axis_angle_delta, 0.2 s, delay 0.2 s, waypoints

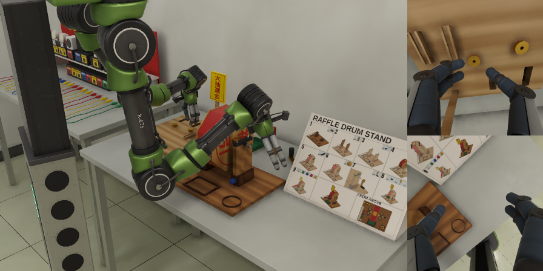R 516 -217 243, 34 -13 -93, -34 -94 1, 101, tips 0 -60 145, 12 58 147, -12 58 147. L 556 506 84, 0 1 -100, -5 100 1, 36, tips 0 27 146, 12 -26 147, -12 -26 146. Base. Camera -217 -1250 905, 39 82 -43, 90 -44 -3

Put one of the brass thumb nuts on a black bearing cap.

right position: 0.0 0.0 0.0; gripper: 10.2; thumb: 0.0 0.0 0.0; index: 0.0 0.0 0.0; middle: 0.0 0.0 0.0
left position: 0.0 0.0 -1.3; rotation: -0.72 0.24 -0.65 0.5; gripper: 3.0; thumb: 0.0 -0.5 -0.1; index: 0.0 0.4 0.0; middle: 0.0 0.3 -0.1
base: 0.0 0.0 0.0
